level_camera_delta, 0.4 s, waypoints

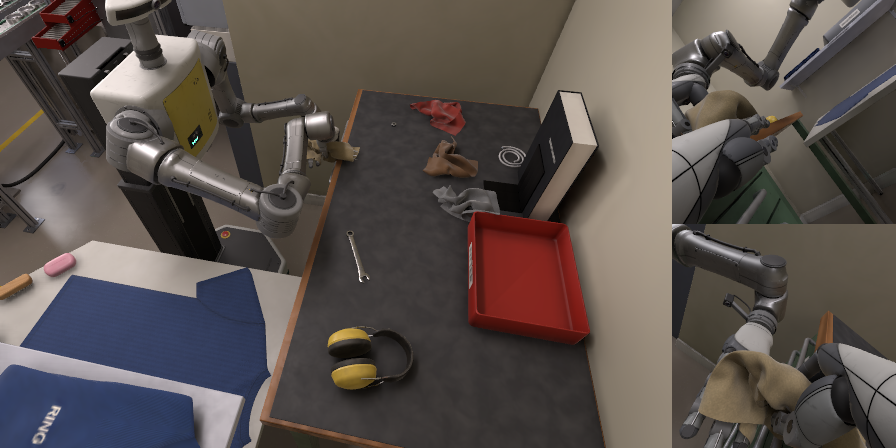R -40 913 1037, 2 100 -1, 21 1 98, 0, tips 18 48 131, 25 60 134, 7 59 134, -11 58 131. L -109 1017 1071, 2 77 -64, -2 64 77, 39, tips 31 -105 101, 29 -155 105, 5 -166 110, -19 -156 105. Base. Camera 1820, -1 78 62, 100 1 0

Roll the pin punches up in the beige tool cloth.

R499503500501500503500t501512495i498491497m500498499r500500500 L500506500500500500501t500501500i500499499m500500500r500499500 B500500500
